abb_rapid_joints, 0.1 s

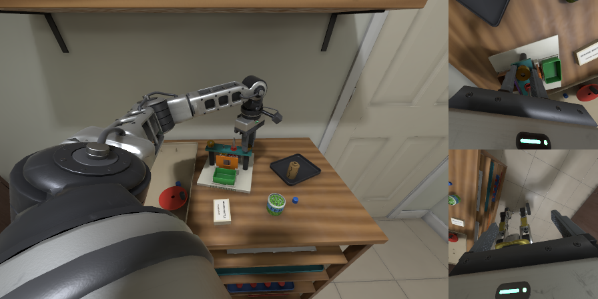R joints 138 45 -107 108 -54 97 -120, 361 -181 365, 0 0 -100, 0 -100 0, 110. L joints 63 64 -56 84 -102 97 -63, 465 423 131, 0 0 -100, -98 -19 0, 29. Torso joints 450. Base. Head 53 37. Camera 92 69 497, 48 64 -60, 80 -60 0
T_ROB_R: MoveAbsJ [137.7,45.0,-107.2,107.8,-53.5,97.3,-119.9], vmax, fine, tool0;
T_ROB_R: g_MoveTo 110.0;
T_ROB_L: MoveAbsJ [62.7,64.2,-56.3,84.3,-102.4,97.1,-63.1], vmax, fine, tool0;
T_ROB_L: g_MoveTo 28.5;
Set_torso [450.3];
Set_base [0.0,0.0,0.0];
Set_head [53.3,37.1];

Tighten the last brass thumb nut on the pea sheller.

T_ROB_R: MoveAbsJ [137.8,44.9,-107.1,107.9,-53.5,97.3,-119.8], vmax, fine, tool0;
T_ROB_L: MoveAbsJ [63.2,64.9,-57.3,84.3,-101.7,96.6,-89.3], vmax, fine, tool0;
T_ROB_L: g_MoveTo 0.0;
Set_head [53.2,37.1];
